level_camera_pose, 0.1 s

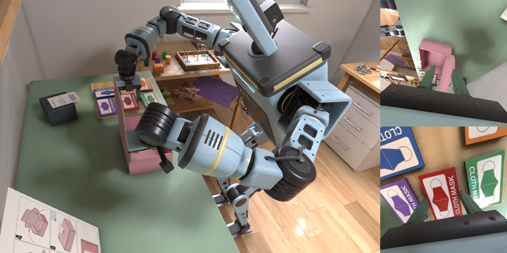R -212 727 1000, 1 100 0, 94 -1 34, 73. L -72 532 514, -18 85 49, -94 0 -35, 40. Base. Camera 760, 7 65 76, 99 -10 0
R447682500501600500594499534073 L482633379482585549406500465040 B500500500

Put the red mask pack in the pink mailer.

R447677500501600500594499534063
